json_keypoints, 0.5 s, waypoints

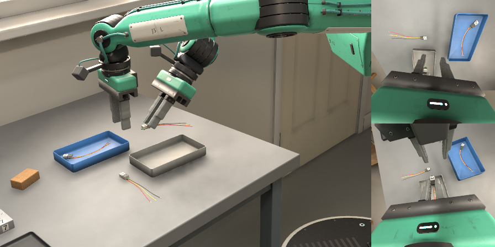R 692 205 111, 62 27 -73, 40 -92 0, 11. L 763 218 127, 0 -1 -100, 41 -91 1, 38. Camera 739 1360 631, -10 -90 -42, -99 13 -5
{"right": {"points": [617.5, 172.4, 198.6, 686.3, 219.1, 110.8, 698.6, 190.5, 110.7]}, "left": {"points": [763.1, 219.4, 246.7, 774.8, 191.6, 127.0, 751.1, 244.6, 126.4]}}

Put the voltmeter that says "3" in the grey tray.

{"right": {"points": [617.8, 180.4, 184.3, 678.8, 232.3, 93.9, 692.9, 207.9, 93.8]}, "left": {"points": [773.2, 222.7, 229.2, 799.8, 202.4, 109.5, 748.7, 241.1, 108.8]}}
